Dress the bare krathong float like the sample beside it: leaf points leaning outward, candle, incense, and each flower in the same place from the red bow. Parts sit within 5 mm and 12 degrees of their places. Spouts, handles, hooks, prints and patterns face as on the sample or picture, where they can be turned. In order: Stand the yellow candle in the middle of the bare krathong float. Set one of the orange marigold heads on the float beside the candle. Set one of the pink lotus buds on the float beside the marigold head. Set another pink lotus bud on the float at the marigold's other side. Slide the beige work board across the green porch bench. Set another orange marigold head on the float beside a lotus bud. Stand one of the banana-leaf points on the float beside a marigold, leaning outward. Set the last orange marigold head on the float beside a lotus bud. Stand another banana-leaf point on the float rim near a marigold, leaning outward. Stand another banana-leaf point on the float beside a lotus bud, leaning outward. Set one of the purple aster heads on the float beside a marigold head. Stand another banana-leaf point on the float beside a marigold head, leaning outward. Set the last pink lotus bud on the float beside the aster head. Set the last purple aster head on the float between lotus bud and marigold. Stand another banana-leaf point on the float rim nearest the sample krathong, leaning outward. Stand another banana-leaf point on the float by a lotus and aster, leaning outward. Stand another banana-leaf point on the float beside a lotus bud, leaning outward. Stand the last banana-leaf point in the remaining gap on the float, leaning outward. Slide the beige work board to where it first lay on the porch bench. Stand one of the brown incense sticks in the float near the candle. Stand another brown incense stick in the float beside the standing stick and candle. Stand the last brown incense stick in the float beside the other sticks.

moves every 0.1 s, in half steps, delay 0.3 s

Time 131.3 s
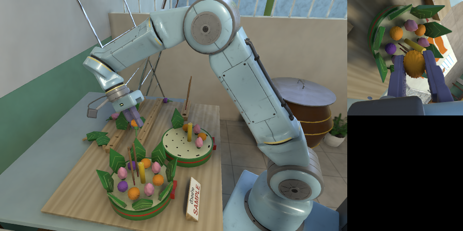C534 R477592370545583468565445448023e522518359

R584522526544528486500
R582530526543528488500
R574540523543528490500
R568548521543528490500
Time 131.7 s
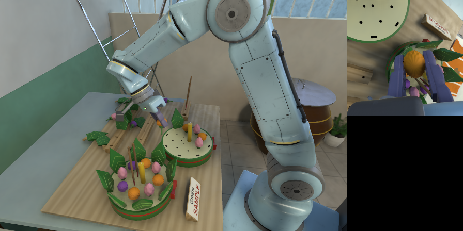C534 R496594376550585484544459420023e532510352

R555556517541524494500e494500497
R541560514537520496500
R525558509522514498500
R512548503510508499500
